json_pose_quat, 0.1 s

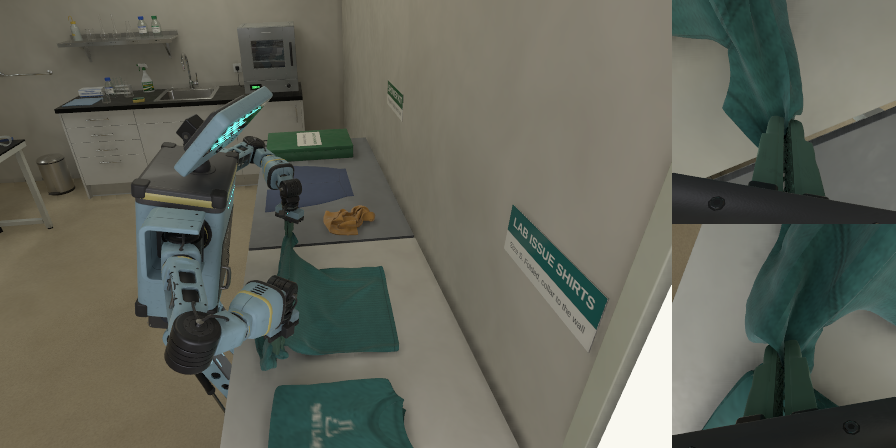R 247 -328 122, -14 -1 -99, 70 71 -10, 4. L 273 312 123, -12 -1 -99, -82 56 10, 4. Base. Camera 363 -1228 1042, 6 86 -50, 100 -9 -3
{"right": {"position": [0.247, -0.328, 0.122], "rotation": [0.062, -0.379, -0.923, 0.030], "gripper": 0.004}, "left": {"position": [0.273, 0.312, 0.123], "rotation": [0.056, 0.468, -0.882, -0.025], "gripper": 0.004}, "base": [0.000, 0.000, 0.000]}

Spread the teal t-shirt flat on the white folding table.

{"right": {"position": [0.265, -0.328, 0.112], "rotation": [0.054, -0.392, -0.918, 0.030], "gripper": 0.000}, "left": {"position": [0.279, 0.315, 0.112], "rotation": [0.047, 0.476, -0.878, -0.026], "gripper": 0.003}}
